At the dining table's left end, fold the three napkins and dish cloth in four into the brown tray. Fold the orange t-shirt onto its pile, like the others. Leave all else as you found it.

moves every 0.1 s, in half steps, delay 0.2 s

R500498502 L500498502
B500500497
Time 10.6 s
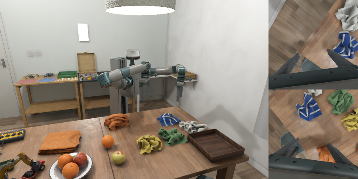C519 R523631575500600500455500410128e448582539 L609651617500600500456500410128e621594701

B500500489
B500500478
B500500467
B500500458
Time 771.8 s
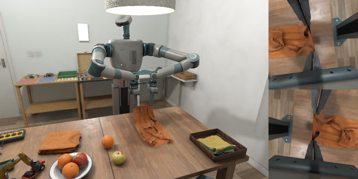C519 R506649568508600502529500404003e437553518 L538649579492600497471501596004e621551589

R513458455 L513458457
R513462457 L511462459
R509472471 L507474471
R504486486 L504486486
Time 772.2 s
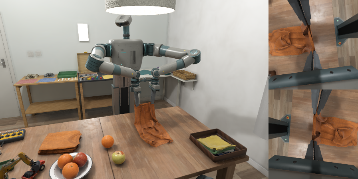C519 R508643561508600502529500404003e435545517 L540643572492600497471501596004e622543589

hold
hold
L498498502
hold
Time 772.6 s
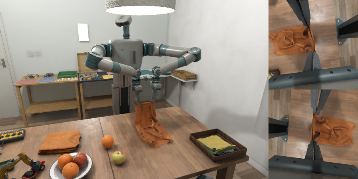C519 R509641558508600502529500404003e434543517 L541641569492600497471501596004e622542589

hold
R496500502
hold
hold
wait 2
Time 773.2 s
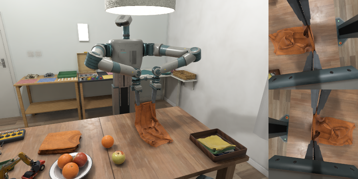C519 R508641558508600502529500404003e434544517 L541640569492600497471501596004e622542589

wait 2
B502500500
B509500500
R498500500 B520500499
B532500499
R501504494502500500500 B539500499
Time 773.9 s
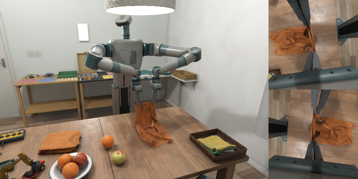C519 R509640555508600501529499404003e435544513 L541640566492600496471501596004e623542585

R500502496 B541500499
B536499499
B528499499
B516500500
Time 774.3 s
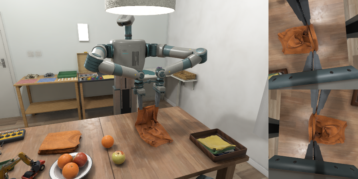C519 R514642536507600503528501404003e439544497 L547641548492600497471500596004e628542568

hold
hold
hold
hold
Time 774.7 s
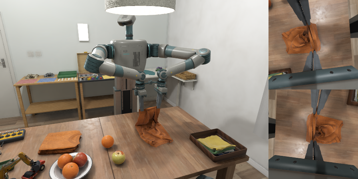C519 R515640534508600502528500404003e441544493 L547640546492600497471501596004e629542565

hold
hold
hold
hold
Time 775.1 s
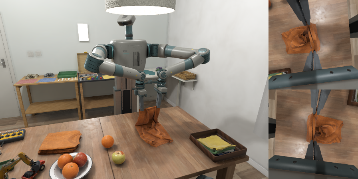C519 R515641533508600502528500404003e441544493 L547641545492600497471500596004e629542565

hold
hold
hold
R506502479 L506502479
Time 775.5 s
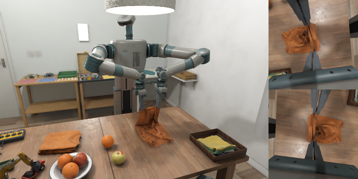C519 R515641534508600502528500404003e441544493 L547640545492600497471501596004e629542565

R515506457502500500500 L513506457502500500500
R521510442504500500500 L519510442504500500500
R521512438 L519512438504500502500
R521514440502500500500 L519514440
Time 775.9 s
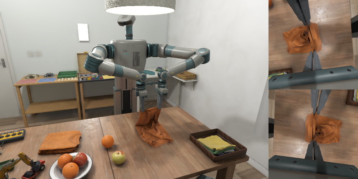C519 R517642528507600503528501404003e440544493 L549642539492600498471499596004e629541564

R521514442502500500500 L518516444502500500500
R520516446502498500500 L518518446502500500500
R518516448502500500500 L518518448504500500500
R516520451502500500500e510512501 L516520451e484506484
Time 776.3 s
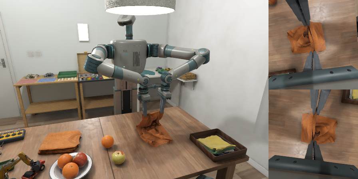C519 R522645516507600506529504404003e440546493 L553645527491600501471497596004e628542563

R515520453502500500500 L513520453502500502500
R513524455504500500500 L513522455502500500500
R513524457 L515524459502498500500
R512528461502500500500 L512528461502500500500
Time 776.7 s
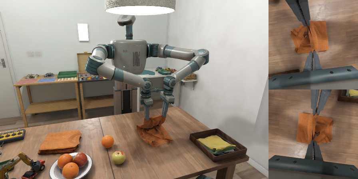C519 R524649508506600508529506404003e442548494 L556649520490599503471495596004e625543561

R512532461502500500500 L512532461502500500500
R512536463 L510534463502500500500
R510536465502500500500 L510536465502500500500
R510536467502500500500 L510538467502500502500
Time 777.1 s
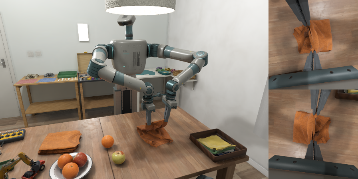C519 R527655501506599510529508404003e444553495 L558654513490599505471493595004e623548558

R509536471504500500500 L510536469502500502500
R509534473 L509536473502500500500
R507534475502500500500 L509532475502500500500
R507532477502500500500e525522509 L506532479502500500500
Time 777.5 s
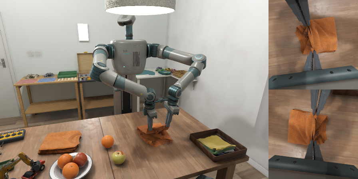C519 R528661495505599512529510405003e448559496 L560661507489599506471491595004e619553556

R506530479e527522509 L504528478502500500500
R506526481502500500500 L504528482502500500500
R504526484 L504526484502500500500e477518485
R504524484502500500500 L504524484502500500500
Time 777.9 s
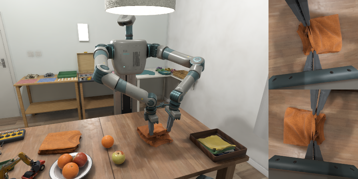C519 R530667491505599514528512405003e451562497 L561667503488599508471488595004e616558554

R504524486 L504522486
R503522488502500500500 L503524488502498500500
R503522490 L501522492
L500514496502500500500
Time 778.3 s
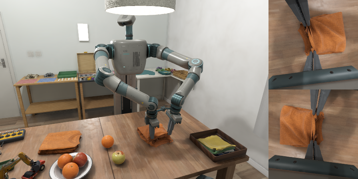C519 R531672488505599515528513405003e454566499 L562672500488599510471487595004e613560552

hold
R498500500500500500500
hold
R498498502
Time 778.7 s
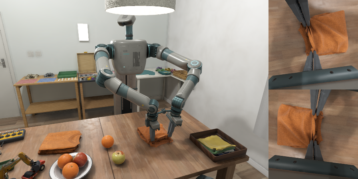C519 R531674487505599515529513405003e455568500 L562674499488599511471486595004e612562552

hold
hold
hold
R500496502
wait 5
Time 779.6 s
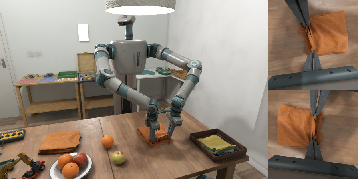C519 R531674487505599516528514405003e455568500 L562674499488599511471486595004e612562552

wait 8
R498504500 L500504498498500500500
R498512496498498500500 L501512492496500500500
R498518496496498500500 L501518490494500499500
R499518494494500499517 L501518488494500497517
R501514490494500499500 L504512486494500497500
R504508484494500497528 L504506480494500497522
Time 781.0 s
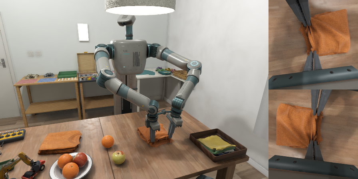C519 R531676486505599514529512405015e456570500 L563677497488599508471489595021e611564552

R506504479 L507502477
R507500477 L507500477
R504500482 L504500484
hold
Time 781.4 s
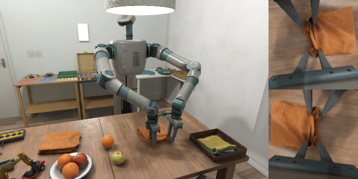C519 R532678483506599512529509405043e457571501 L564678494489599506471491595043e609565551

R498504498 L500504500
R498508502 L500508502
R498512502 L498512502
R500512502 L498514502
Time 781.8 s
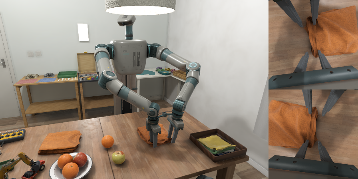C519 R533678481506599512529509405043e458572502 L564678492489599506471491595043e609566551

R500514500 L498514502
R498514502 L500514500
hold
hold
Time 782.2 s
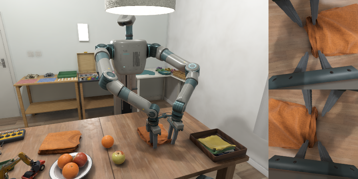C519 R533680481506599512529509405043e459574502 L564681492489599506471491595043e608568551

hold
R498508502
hold
hold
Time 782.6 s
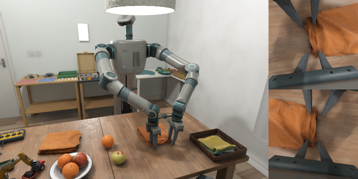C519 R533681481506599512529510405043e459574503 L564681492489599506471491595043e607568551

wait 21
R497508508498500500490 L497506506498500500490
R495508511498500500480 L495506511498500500480
R494508515e500500500 L494506515e502498500
R492510513498500500490 L496508516498500500490
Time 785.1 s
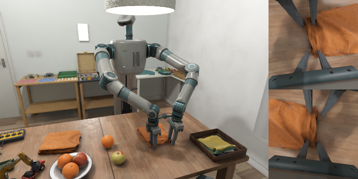C519 R533680482506599512529509405023e459574502 L564681493489599506471491595023e608568551

R492510517 L496508518
R492510517500500500493 L496508518500500500493
R492510519500500500493 L496508520500500498493
R492512515 L496510518
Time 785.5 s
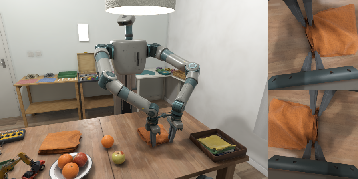C519 R532680484506599511529509405005e458572502 L563681495489599505471492595008e609567551

R492510513
L499510512502500500500
L499510510
hold
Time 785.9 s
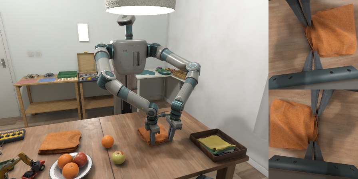C519 R532680485506599510529508405005e456572501 L563681496489599505471492595008e610566552

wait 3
R495510508 L499508508
R495504508502500502500 L501500508
R497496506502500502520 L501492506502500498518
R500488502504500502500 L504486500504500498500
R500484496506500503531 L503482494506500501523
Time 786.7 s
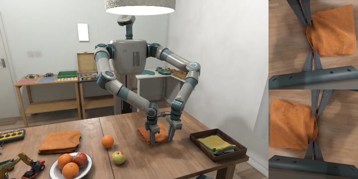C519 R532680485506599511529509405007e456572501 L563680496489599506471491595016e610566552

R501486494 L501484492
R500490496504500500513 L500490496504500500512
R500496498504500500500 L500496498504500500500
L500498500504500500500
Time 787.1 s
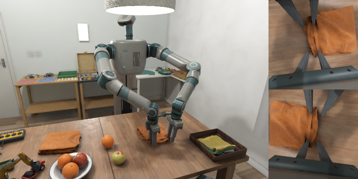C519 R532678484504599514529512405050e458571501 L564678495489599508471489595050e609565551

R498504500 L500504500
R498510500502500500500 L498510500
R498514502 L498514502
R498514502 L498514502500500500500
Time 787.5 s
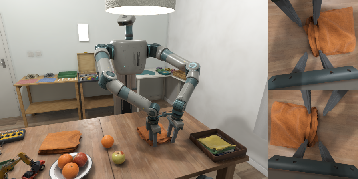C519 R532679484504599515529513405051e459573502 L564678495488599510471487595051e608566551

R498514502 L500512502
R498514502 L498512502
R500514502 L498514502
R500520502 L498516502
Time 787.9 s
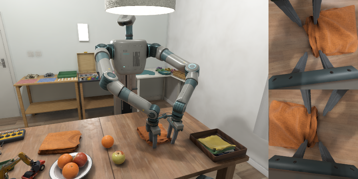C519 R532681484504599516529514405051e460574503 L564681495488599511471486595051e607568551

L498518502
hold
hold
hold
